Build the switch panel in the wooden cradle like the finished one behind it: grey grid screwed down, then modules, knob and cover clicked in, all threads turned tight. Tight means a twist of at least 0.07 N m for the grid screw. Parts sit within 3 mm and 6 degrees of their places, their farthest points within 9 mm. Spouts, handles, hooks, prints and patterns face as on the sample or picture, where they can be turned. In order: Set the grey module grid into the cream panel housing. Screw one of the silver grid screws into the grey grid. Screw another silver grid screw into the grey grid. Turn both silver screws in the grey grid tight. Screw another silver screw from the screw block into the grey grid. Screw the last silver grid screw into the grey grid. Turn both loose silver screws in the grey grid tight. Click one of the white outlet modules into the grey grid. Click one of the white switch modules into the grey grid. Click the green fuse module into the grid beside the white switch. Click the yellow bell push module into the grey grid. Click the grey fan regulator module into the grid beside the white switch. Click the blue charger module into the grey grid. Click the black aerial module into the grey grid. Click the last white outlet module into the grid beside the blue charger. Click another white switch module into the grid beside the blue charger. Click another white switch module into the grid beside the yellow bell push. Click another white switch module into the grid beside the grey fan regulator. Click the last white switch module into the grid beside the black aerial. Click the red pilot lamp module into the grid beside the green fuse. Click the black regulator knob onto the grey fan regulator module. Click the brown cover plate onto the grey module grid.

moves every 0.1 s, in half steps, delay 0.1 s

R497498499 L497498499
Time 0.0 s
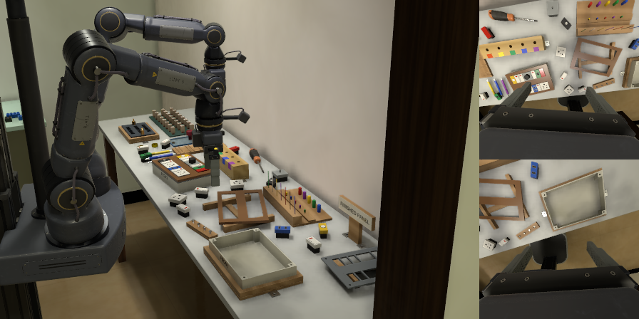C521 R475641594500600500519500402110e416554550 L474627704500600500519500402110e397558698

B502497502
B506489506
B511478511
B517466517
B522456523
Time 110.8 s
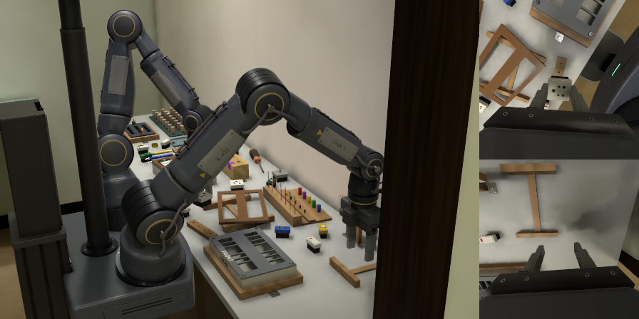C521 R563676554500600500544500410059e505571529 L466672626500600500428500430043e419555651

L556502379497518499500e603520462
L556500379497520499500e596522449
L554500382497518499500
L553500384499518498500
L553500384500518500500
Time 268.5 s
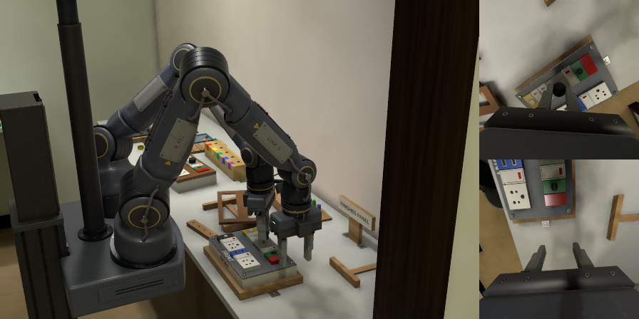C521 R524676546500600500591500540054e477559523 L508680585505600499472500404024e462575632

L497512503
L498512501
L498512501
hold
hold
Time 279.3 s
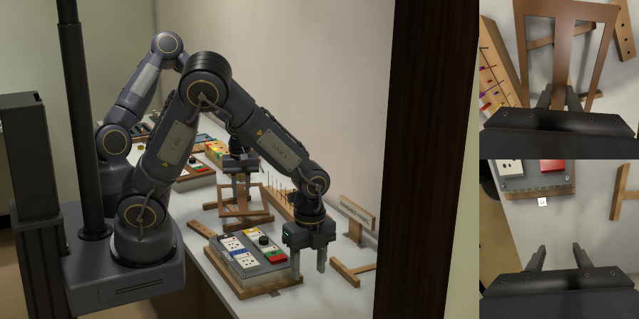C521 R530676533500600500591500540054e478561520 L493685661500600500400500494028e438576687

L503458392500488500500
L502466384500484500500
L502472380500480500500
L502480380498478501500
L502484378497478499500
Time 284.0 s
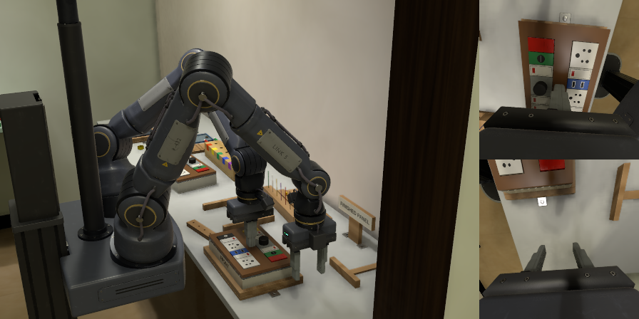C521 R530677532500600500591500540054e478561520 L499685581501600500408500460000e466580636

L498512501
L499508503
L499508503
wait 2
L499512503
L499518503
L499522503
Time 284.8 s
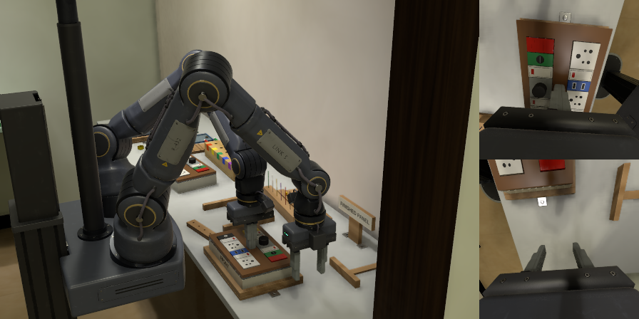C521 R530677532500600500591500540054e478561520 L499686581501600500408500460000e467581636

L497528503
L497532503
L497536503
hold
L499536503
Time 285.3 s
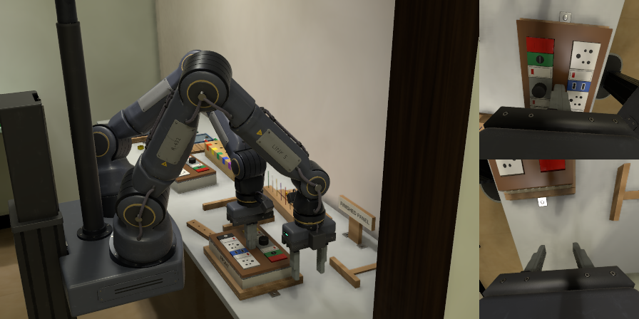C521 R530676532500600500591500540054e478561520 L499686581501600500408501460000e467581636

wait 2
L499518503
L499502503
L499486503
L499468503500500500540
L495434504499500498540
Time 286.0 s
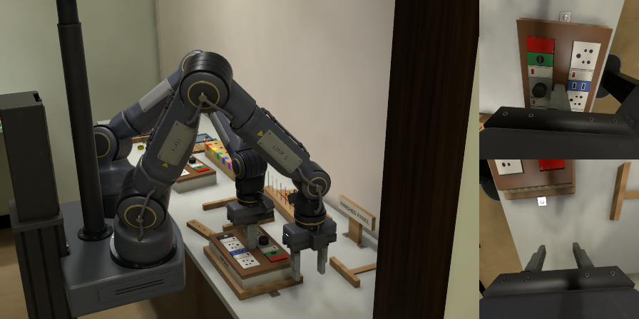C521 R531677532500600500591500540054e478561520 L499686581500600500408500460000e467581636

L491406510499500498540
R496498501 L483392530500500500540
L475392554501500502540
L462408582500500500539
L454434600e422458584
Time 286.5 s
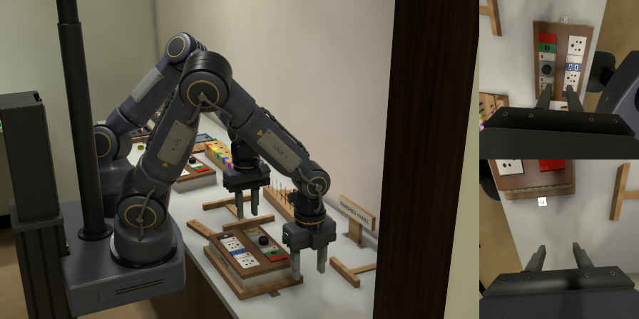C521 R530676532500600500591500540054e478561520 L496662587501600500408501460036e455569645

L448456613
L449476615501500502500
L454492600
L460502583
L473510555
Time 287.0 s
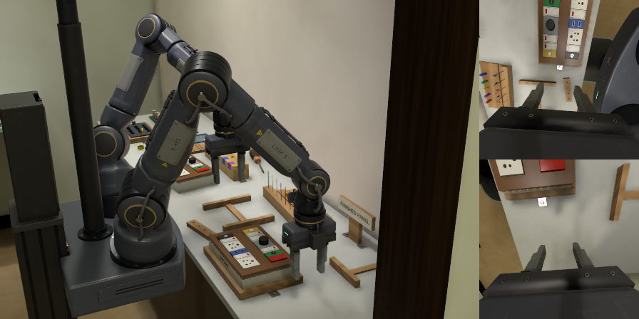C521 R530676533500600500591500540054e478561520 L484652615501600500408501460060e433560664

L484514532
L494510513
hold
L498500501
hold
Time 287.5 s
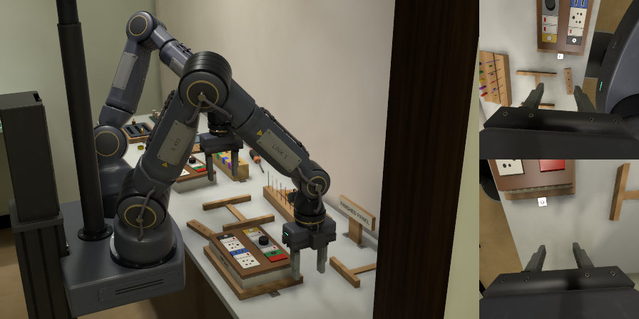C521 R530676532500600500591500540054e478561520 L480654623500600500408500460060e428559668

hold
hold
hold
hold
hold
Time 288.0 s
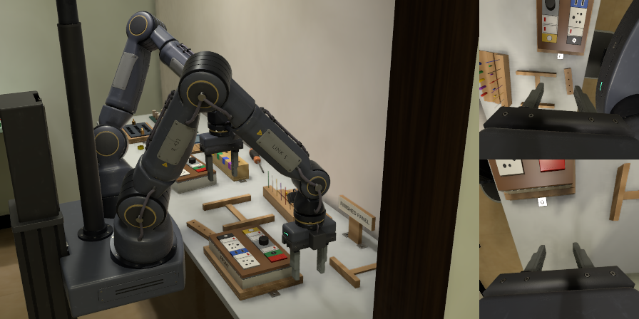C521 R530676532500600500591500540054e478561520 L480654622500600500408500460060e428559668

hold
hold
hold
hold
hold
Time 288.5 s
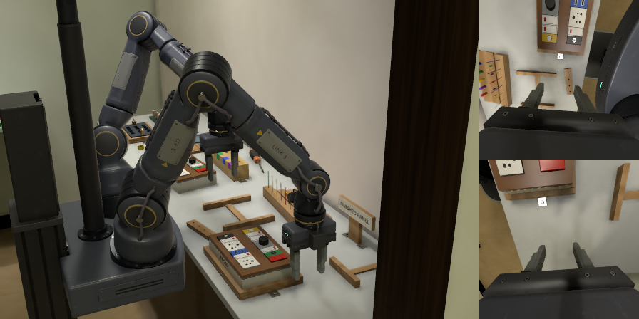C521 R530676532500600500591500540054e478561520 L480654622500600500408500460060e428559668

done
